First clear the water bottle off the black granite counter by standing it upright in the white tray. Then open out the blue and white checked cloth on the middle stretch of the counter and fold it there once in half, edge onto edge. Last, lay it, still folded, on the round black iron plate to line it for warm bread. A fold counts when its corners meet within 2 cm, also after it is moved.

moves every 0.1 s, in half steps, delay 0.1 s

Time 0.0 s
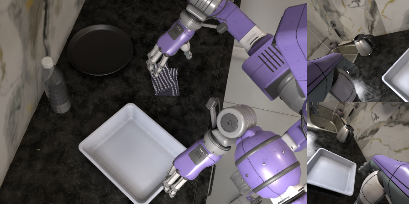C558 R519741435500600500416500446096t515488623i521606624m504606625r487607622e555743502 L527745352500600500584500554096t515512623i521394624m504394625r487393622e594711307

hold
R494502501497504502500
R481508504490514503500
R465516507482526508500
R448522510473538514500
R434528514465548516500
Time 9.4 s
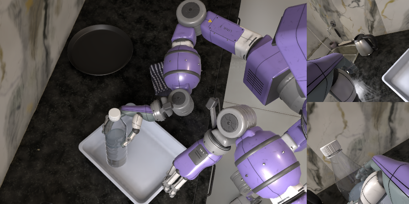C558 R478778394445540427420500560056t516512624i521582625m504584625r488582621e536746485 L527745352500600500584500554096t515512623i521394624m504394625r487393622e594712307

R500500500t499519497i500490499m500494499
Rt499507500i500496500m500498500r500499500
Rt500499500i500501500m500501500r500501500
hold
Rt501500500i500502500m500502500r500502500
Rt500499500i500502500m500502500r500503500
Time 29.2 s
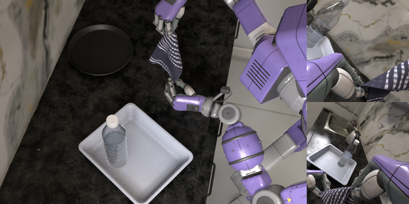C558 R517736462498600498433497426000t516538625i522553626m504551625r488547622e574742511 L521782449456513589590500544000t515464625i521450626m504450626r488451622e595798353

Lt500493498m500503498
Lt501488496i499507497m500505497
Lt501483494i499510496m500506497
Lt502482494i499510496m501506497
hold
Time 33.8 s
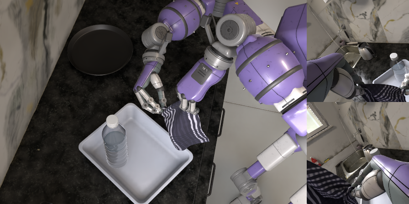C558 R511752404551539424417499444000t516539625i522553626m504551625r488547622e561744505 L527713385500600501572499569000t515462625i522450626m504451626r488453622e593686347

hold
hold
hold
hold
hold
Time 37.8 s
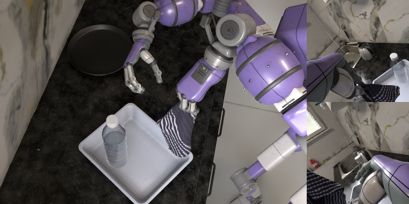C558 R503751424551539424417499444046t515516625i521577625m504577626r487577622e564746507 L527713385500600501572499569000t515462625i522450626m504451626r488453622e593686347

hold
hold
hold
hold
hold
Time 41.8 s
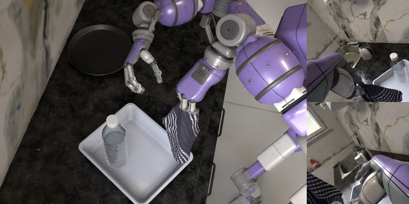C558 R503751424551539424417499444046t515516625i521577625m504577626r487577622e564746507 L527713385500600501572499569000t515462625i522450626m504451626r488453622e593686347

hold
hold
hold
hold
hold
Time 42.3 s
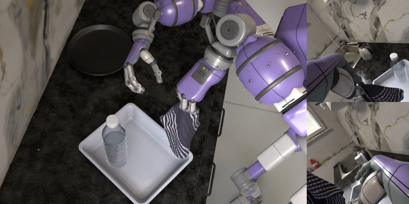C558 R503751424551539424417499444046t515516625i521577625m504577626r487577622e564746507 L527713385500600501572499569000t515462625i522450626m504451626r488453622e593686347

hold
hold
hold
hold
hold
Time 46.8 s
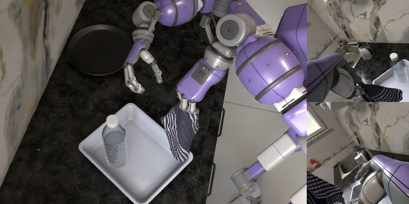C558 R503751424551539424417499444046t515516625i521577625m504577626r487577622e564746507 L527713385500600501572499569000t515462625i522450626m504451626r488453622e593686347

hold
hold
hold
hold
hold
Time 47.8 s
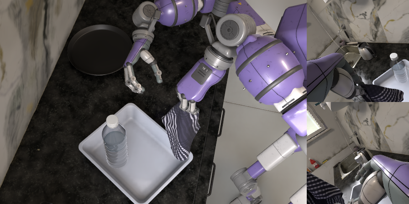C558 R503751424551539424417499444046t515516625i521577625m504577626r487577622e564746507 L527713385500600501572499569000t515462625i522450626m504451626r488453622e593686347

hold
hold
hold
hold
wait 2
L500502500506500494500
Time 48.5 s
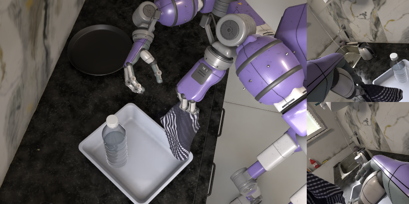C558 R503751424551539424417499444046t515516625i521577625m504577626r487577622e564746507 L527713385500600501572499569000t515462625i522450626m504451626r488453622e593686347

L503506501513500487500
L503508501520500479500e493508500
L504510500526500473500e493506504
L506510503528500472500e488514503
L506510503528500469500e480522502
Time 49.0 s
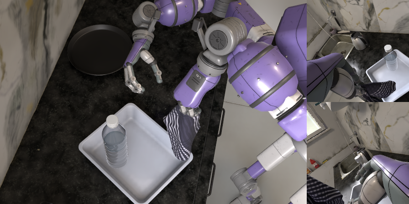C558 R503751424551539424417499444046t515516625i521577625m504577626r487577622e564746507 L529715386517597517570475567000t515462625i522450626m504451626r488453622e592688347

L505512501528500469500e481520504
L504514502529500471500e483520503
L506512503528500472500e480524505
L505510501524500474500e481526507
L503510501518500480500e482522506
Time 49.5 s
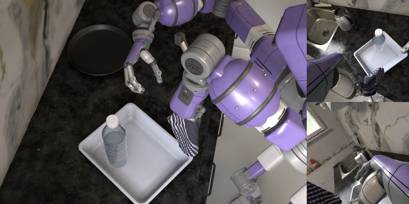C558 R503751424551539424417499444046t515516625i521577625m504577626r487577622e564746507 L531718388542581541558441556000t515462625i522450626m504451626r488453622e587694348

L503506501511500487500
L503502501506500494500
hold
hold
hold
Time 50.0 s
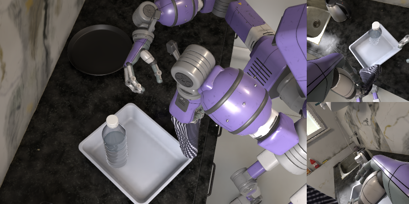C558 R503751424551539424417499444046t515516625i521577625m504577626r487577622e564746507 L532719388549573548553432551000t515462625i522450626m504451626r488453622e584697349

hold
hold
hold
hold
hold
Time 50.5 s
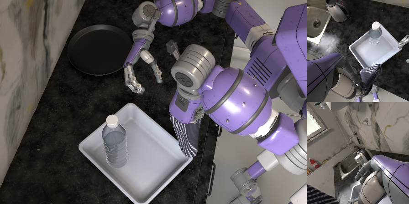C558 R503751424551539424417499444046t515516625i521577625m504577626r487577622e564746507 L532719388549573547553432551000t515462625i522450626m504451626r488453622e584697349

hold
hold
hold
hold
hold
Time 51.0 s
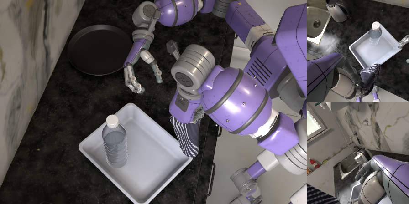C558 R503751424551539424417499444046t515516625i521577625m504577626r487577622e564746507 L532719388548573547553432551000t515462625i522450626m504451626r488453622e584697349

hold
hold
hold
hold
hold
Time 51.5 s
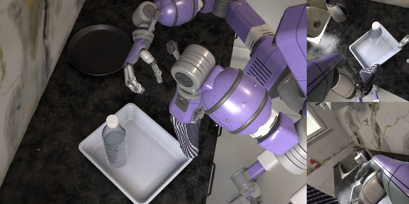C558 R503751424551539424417499444046t515516625i521577625m504577626r487577622e564746507 L532719388548573547553432551000t515462625i522450626m504451626r488453622e584697349

hold
hold
hold
hold
R515510475495492496500
R532520451492484491500
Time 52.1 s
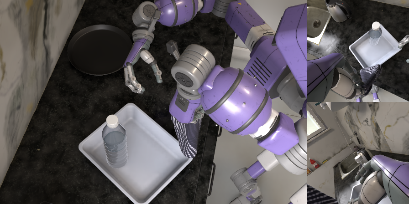C558 R503751424552539424417499444046t515516625i521577625m504577626r487577622e564746507 L532719388548573547553432551000t515462625i522450626m504451626r488453622e584697349

R540524439490482492500
R543524440491484493500
R543522447494488494500
R539520456498494497500
R535516461
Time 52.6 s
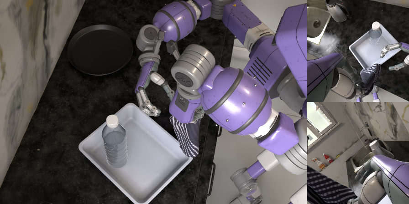C558 R515757409565529430426500432046t515516625i521577625m504577626r487577622e560746505 L532719388549573547553432551000t515462625i522450626m504451626r488453622e584697349

R531514466
R518508480
hold
hold
hold
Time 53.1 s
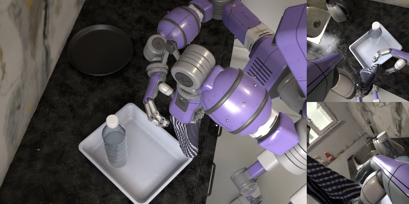C558 R520759403565530430427501432046t515516625i521577625m504577626r487577622e560746505 L532719388549573547553432551000t515462625i522450626m504451626r488453622e584697349

hold
Rt500502500i500498500m500498500r500498500
Rt500506500i500495500m500494500r500495500
Ri500495500r500495500
Rt500505500i500495500m500494500r500495500
Rt500505500i500495500m500494500r500495500
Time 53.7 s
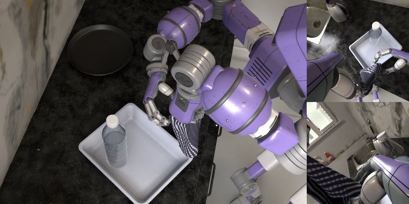C558 R520759403565530430427501432036t515521625i521572625m504571626r487573622e560746505 L532719388548573547553432551000t515462625i522450626m504451626r488453622e584697349

Ri500495500m500494500r500495500
Rt500505500i500495500m500494500r500495500
Rt500505500i500495500m500494500r500495500
Rt500505500i500495500m500494500r500495500
Rt499505500i500495500m500494500r500495500
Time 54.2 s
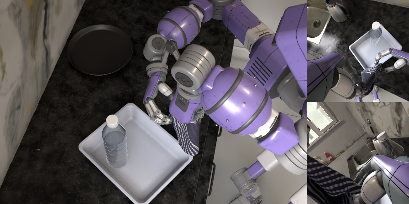C558 R520759403565530430427501432020t516528625i521565625m504562626r487565622e560746505 L532719388548573547553432551000t515462625i522450626m504451626r488453622e584697349

Rt499505500i500495500m500494500r500495500
Rt500505500i500495500m500494500r500495500
Rt500506500i500494500m500494500r500495500
Rt500506500i500494500m500494500r500495500
Rt500506500i500494500m500494500r500495500
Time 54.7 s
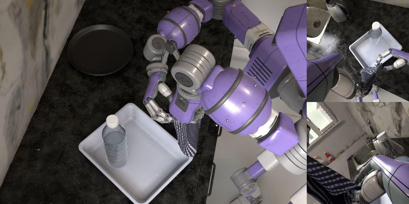C558 R520759403565530430427501432004t515536625i521557626m504553626r487557622e560746505 L532719388548573547553432551000t515462625i522450626m504451626r488453622e584697349

Rt500506499i500494499m500495499r500495500
Rt500507499i500493499m500496499r500494500
Ri500493498r500494500
Rt500507498i499496499
Rt501512496i499493497m501495498
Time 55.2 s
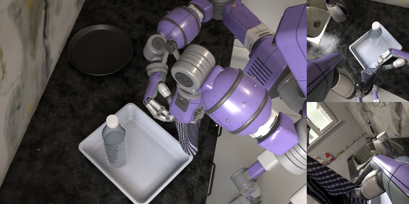C558 R520759403565530430427501432000t515538626i522553626m503549626r487548622e560746505 L532719388548573547553432551000t515462625i522450626m504451626r488453622e584697349

Rt501517494i498491496m501494497
hold
hold
hold
hold
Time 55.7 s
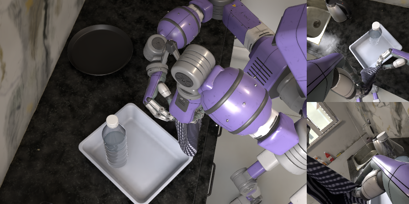C558 R520759403565530430427501432000t515539625i520553626m504548626r487547622e560746505 L532719388548573547553432551000t515462625i522450626m504451626r488453622e584697349

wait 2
R494498513506500506500 L494502506500506507500
R489494528514500515500 L488502512500512516500
R483486545522498526500i500490497 L483504519500520528500
R478482564529498534500 L477508528499526538500
R477480574534498538500 L476512535499532545500
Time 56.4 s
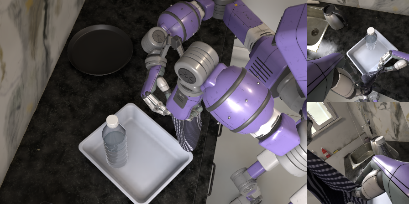C558 R518759409561543434427499432000t515539625i521553626m504548626r487547622e562746506 L529720390543579543565439546000t515462625i522450626m504451626r488453622e585696346

R480478579536498541500 L480516540498536548500
R486480578535498540500e519500509 L484518540500536547500
R493482574533498536500e519498509 L488520542500536544500e509500464
R499488566527498530500 L494520541498534540500
R502492562525498527500 L498522540498534536500
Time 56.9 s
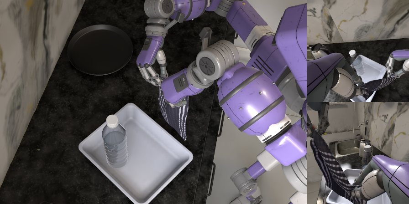C558 R512754432536582456429494430000t515539625i522553626m504548626r487547622e568747509 L523725402516594530596479516000t515462625i522450626m504452626r488453622e588696335

R508498556521498524500 L504524542499534533500
R513502553518498519500 L509526539497534530500
R518508550516500516500 L516528542496534528500
R521512548512500512500 L520528542495534524500
R526518545507498508500 L523528540496532521500e498508492
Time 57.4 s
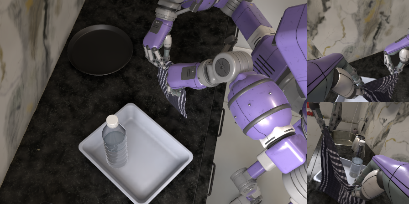C558 R514755448519594472430493429000t515539625i522553626m504548626r487547622e577751511 L525732413496597525598508484000t515462625i522449626m504452626r488453622e587700331

R529522541505498504500e546516507 L530528538495532519500
R534526538e553516508 L535528540493532516500
R538528536 L539528538493530511500e505488509
R542528536500500500500 L542528536491526508500e509482511
R548526534 L548526534490524506500e503490512
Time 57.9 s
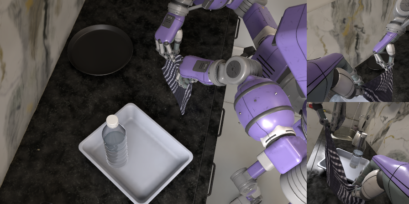C558 R523762459516595475431493428000t515539625i522553626m504548626r487547622e591757513 L533740423488597521587520455000t515462625i522449626m504452626r488453622e587698332

R547524528 L548524530492518502500e497498511
R542520524 L543520526496512500500e498496513
R534516517 L532516518497508499500e501494509
R522510510 L522510510e501496506
R509504504 L509504504
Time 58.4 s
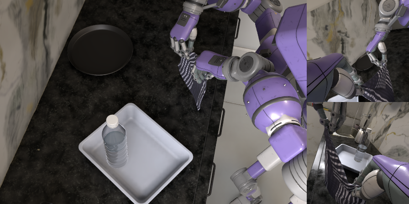C558 R534768466516596475431493428000t515539625i522553626m504548626r487547622e603762511 L544746430489598517580519443000t515462625i522449626m504452626r488453622e587697334

L503502501
hold
hold
hold
R500500500
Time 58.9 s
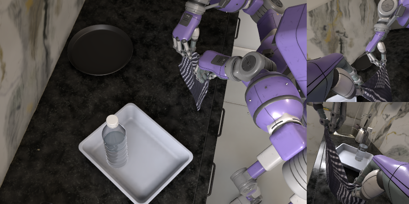C558 R535768466516595475431493428000t515539625i522553626m504548626r487547622e603762511 L545746430489598517580519443000t515462625i522449626m504452626r488453622e587697334

hold
hold
hold
hold
hold
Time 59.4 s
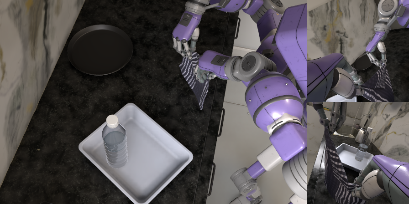C558 R535768466516595475431493428000t515539625i522553626m504548626r487547622e603762511 L545746430489598517580519443000t515462625i522449626m504452626r488453622e587697334

hold
hold
hold
hold
hold
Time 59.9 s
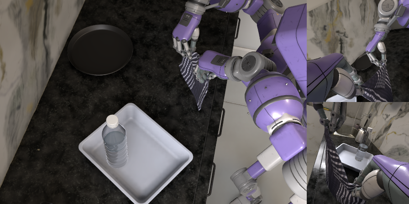C558 R535768466516595475431493428000t515539625i522553626m504548626r487547622e603762511 L545746430489598517580519443000t515462625i522449626m504452626r488453622e587697334

hold
hold
hold
hold
hold
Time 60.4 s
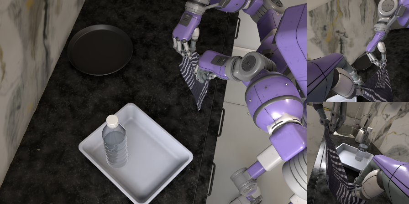C558 R535768466516595475431493428000t515539625i522553626m504548626r487547622e603762511 L545746430489598517580519443000t515462625i522449626m504452626r488453622e587697334

hold
hold
hold
hold
hold
hold
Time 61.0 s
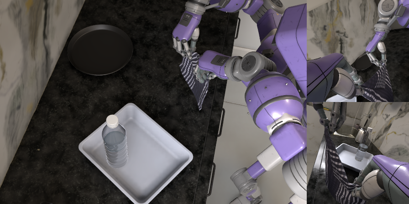C558 R535768466516595475431493428000t515539625i522553626m504548626r487547622e603762511 L545746430489598517580519443000t515462625i522449626m504452626r488453622e587697334

hold
hold
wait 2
R515516498 L500508500498502501500
R529536494 L498518501497502502500
R536556490 L496530500498500504500
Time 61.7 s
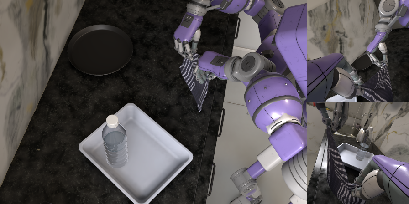C558 R537771466516595475431493428000t515539625i522553626m504548626r487547622e605763511 L545747430489598516579518442000t515462625i522449626m504452626r488453622e587697334

R533568490 L489540502496498505500
R515562494 L478546502499500505500
R492554498 L466550502501500506500e469550499
R467548499 L446556499502500508500e464564498
R452544501501500502500 L433558500503500510500e464576498
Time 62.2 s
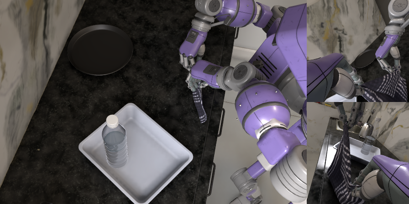C558 R539788464516595475431493428000t515539625i522553626m504548626r487547622e613771506 L537761430483597515578523442000t515462625i522449626m504452626r488453622e581707336

R450548502504500502500 L428564501506500510500e460604496
R454550501508500505500 L433568500506500510500e464626494
R458548499508500505500e486504504 L439574499505498513500e475636496
R461546500508502505500e477506500 L446582499504498514500e484630500
R467538499508500505500 L459586501504500514500e499628503
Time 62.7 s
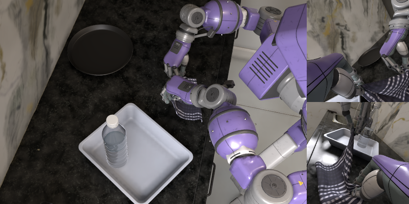C558 R527801464513597480431494428000t515539625i522553626m504548626r487547622e605772507 L519780431473594519576533444000t515462625i522449626m504452626r488453622e573739335

R474532499509500507500 L468592500503500512500e509632507
R483522499509500507500 L481588500502498508500e517612506
R493514500508500505500 L496582500e521596508
R497506499505500504500 L500562500501500502500e519568505
R500504500505502504500 L502542499e515546505
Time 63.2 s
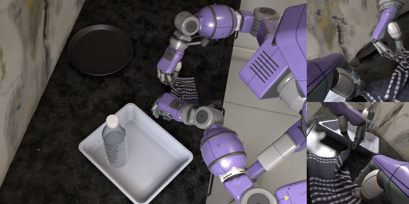C558 R522807464509599486432496427000t515539625i522553626m504548626r487547622e603773507 L514801431468592521574538445000t515462625i522449626m504452626r488453622e576764337

L500520500e509524504
L500506500
hold
hold
R500496500t501515495m501495497 L500492500t501484494
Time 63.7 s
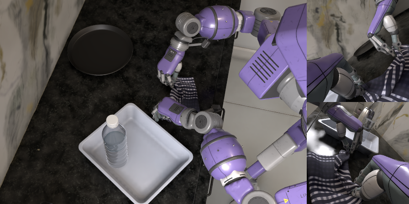C558 R522807464508599488431496428000t515539625i522553626m504548626r487547622e604773507 L514805431467592521574539445000t515462625i522449626m504452626r488453622e578770338

R500490500t501508497i499498498m500502499r500506501 L500480500t500491497i499503499m500499499r499495500
R500478500t500494499i500510500m500516501r500514501 L504458500499500498500t500505498i499490500m499487500r499486501
R503468501500498500500t500484499i499512498m500519500r500522500 L514444501497502495500t500514499i499483501m500480500r499478500
R514460501504496502500t500481500i500517499m500521500r500516500 L546462507488504484500t500516499i499481499m500483499r500483500
R530458499506494506500t500487500m500511499r501509499 L577492512480506475500t500512500i500488499m500489499r501489499e485456509
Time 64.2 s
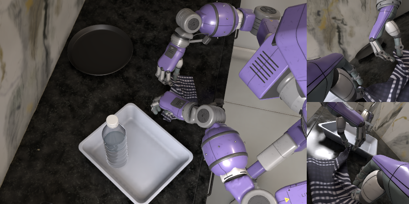C558 R524800465507599489432497427024t515527624i521565625m504567626r487567622e604772508 L519796431473595518575532442023t515472624i521434626m504434625r487433622e575763337

R548478502510492508500t500495500i500507500r500505499 L590508514479508468500t500505500i500495499e486460515
R559502505512488509500 L588514511479508468500
R553510503510488508500 L573514510482506473500
R538508501507492508500r500501500 L551510507487504482500
R519506500 L524506505
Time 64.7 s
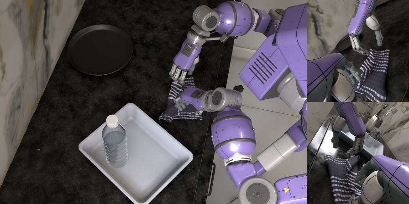C558 R536799466499600498439498421035t515522624i521572625m504572626r487572621e617773505 L541799434497600502576503435033t515477624i521430625m504429625r488429622e573757342

R504502500 L505502501498500497500
hold
hold
R508510514502498499500t500503500i500499500m500497499r500498500 L511512498t500502500i500498500m500498500r500498500
R516522528i500500501m500498499 L520524498
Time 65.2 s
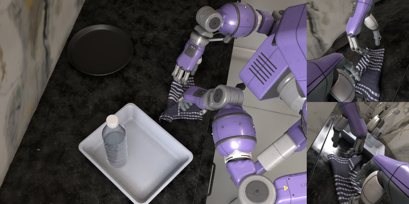C558 R538800467499600499440499420034t515522624i521572625m504572625r487572621e619773504 L542800434499600501576502435034t515478624i521429625m504429625r487428622e573757342

R520530530t501507499i500498500m500497499 L521532499e508532498
R517536525t500499500i500501500m500501500 L516538500e513548502
R509536515502500499500t500503499i500498499m500499500 L511536498e514546504
R501530506t500498500i500498500 L502528499e511534503
R498518501t500502500i500499500m500499500 L500516500e506520503
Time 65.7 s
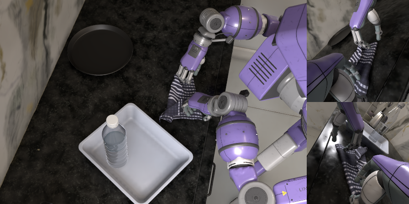C558 R541809472500600499440499420028t515526624i521570625m504569625r487570621e624776501 L546809433499600501576502435037t515479624i521428625m504427625r487427622e576767342

Rt500506499i500497500m500499500r500496500 L500504500500498500500
Rt501510498i500495499m500498500
Rt500497501i500500501m500500501r500501500
hold
R501502502
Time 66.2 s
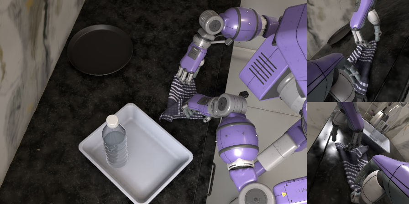C558 R541810472500600499440499420026t515527624i521568626m504569626r487569621e624776501 L546810433499600501576502435037t515479624i521428625m504427625r487427622e576768342

L500502500
R500504500i500501500 L500504500
L500506500
hold
Lm500499501
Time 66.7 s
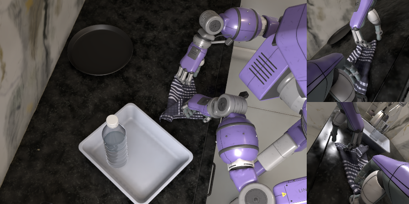C558 R541810472500600499440499420029t515525625i521569626m504569626r487570621e624776501 L546810433499600501576502435037t515479624i521428625m504428625r487427622e576769342

hold
Ri501502500 Lt500500501i500499501
hold
R500502500497500502500t500506500i500495500m500494500r500495500 Lt500496500i500504500m500504500r500505500
R499502498491500505500i500495500 L498504501501500502500t500494500i500506500m500505500
R499502498491500508500t500506500i500495500m500494500r500495500 L497504502502500503500i500506500m500505500r500505500
R498502497t500505500i500495500m500494500r500495500 L497504502t500495500i500506500m500505500r500505500
R495504496t500506500i500495500m500494500r500495500 L495506503501500502500t500494500i500507500m500505500r500505500
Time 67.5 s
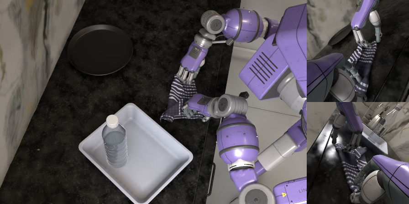C558 R541810472496600494440493420017t515530625i521564626m504562626r487564621e626778499 L546810434497600502576504435028t515476625i521434626m504433625r487433622e576769342

R495504496t500506500i500494500m500494500r500495500 L495506503t500493500i500507500m500505500r500505500
R495504496t500507499i500494499m500494499r500495500 L495504503t500492499i500506499m500505500r500505500
R495502496t500508499i500494499m500494499r500495500 L493504504t500491499i500507499m500505500r500505500
R495502496i500494500m500494500r500495500 L494504506t500492499i500506500m500505500r500505500
R495502496t500505500m500495500r500495500 L498504504m500505500r500505500
